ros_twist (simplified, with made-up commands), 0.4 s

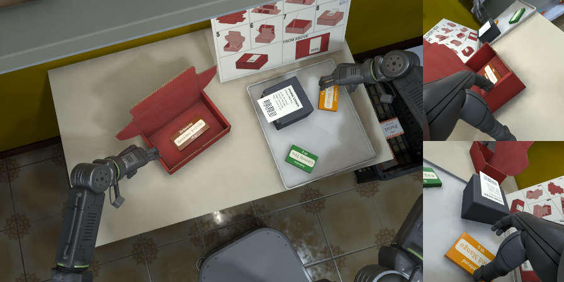R 527 -470 80, 0 1 -100, 60 80 0, 70, tips 13 -2 105, 20 81 105, 5 81 105, -9 34 55, -18 33 50. L 584 140 85, 1 -1 -100, -20 98 -1, 81, tips 13 10 103, 19 -89 104, 5 -90 105, -9 -34 55, -18 -33 50. Base. Camera 376 30 1052, 18 -10 -98, -46 -89 0

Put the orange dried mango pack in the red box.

right_twist: {linear: {x: -0.001, y: -0.001, z: -0.114}, angular: {x: 0.00, y: 0.00, z: 0.03}}
right_gripper: {position: 0.072}
right_thumb: {thumb_x: 0.000, thumb_y: 0.000, thumb_z: 0.000}
right_index: {index_x: 0.000, index_y: 0.000, index_z: 0.000}
right_middle: {middle_x: 0.000, middle_y: 0.000, middle_z: 0.000}
right_ring: {ring_x: 0.000, ring_y: 0.000, ring_z: 0.000}
right_little: {little_x: 0.000, little_y: 0.000, little_z: 0.000}
left_twist: {linear: {x: 0.000, y: 0.000, z: 0.000}, angular: {x: 0.00, y: 0.00, z: 0.00}}
left_gripper: {position: 0.081}
left_thumb: {thumb_x: 0.000, thumb_y: 0.000, thumb_z: 0.000}
left_index: {index_x: 0.000, index_y: 0.000, index_z: 0.000}
left_middle: {middle_x: 0.000, middle_y: 0.000, middle_z: 0.000}
left_ring: {ring_x: 0.000, ring_y: 0.000, ring_z: 0.000}
left_little: {little_x: 0.000, little_y: 0.000, little_z: 0.000}
cmd_vel: {linear: {x: 0.000, y: 0.000}, angular: {z: 0.000}}
